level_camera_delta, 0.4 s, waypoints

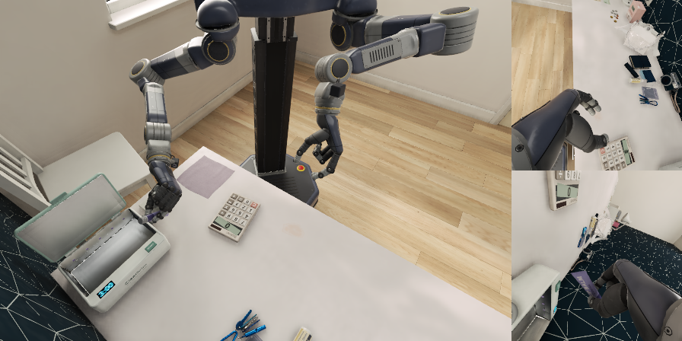R -275 602 356, -42 33 -84, 89 -2 -46, 3, tips 15 32 124, 17 56 125, 7 45 62, -10 43 56, -22 42 51. L 120 518 445, -66 65 -37, -75 -51 43, 45, tips 15 -17 125, 23 -77 125, 6 -77 125, -10 -40 66, -21 -39 60. Camera 753, -1 77 64, 100 2 0

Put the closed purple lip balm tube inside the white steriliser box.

R438516494523538474497t502517494i503483493m500500500r500500500l501499501 L500500500500500500501t500500499i500500500m500500500r500500499l500500500
